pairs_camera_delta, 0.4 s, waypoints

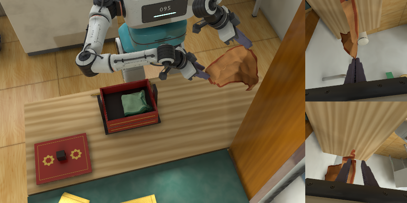R 213 -121 1308, 64 18 75, -38 -77 51, 36. L 348 -213 1154, 72 34 61, -7 -83 55, 1. Base. Camera 1227, 1 -55 -84

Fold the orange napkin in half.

R: position x=+1 y=+4 z=+2 grip=-36 | L: position x=+0 y=+0 z=+0 grip=-1 | base forward=+0 left=+0 turn_left=+0.0
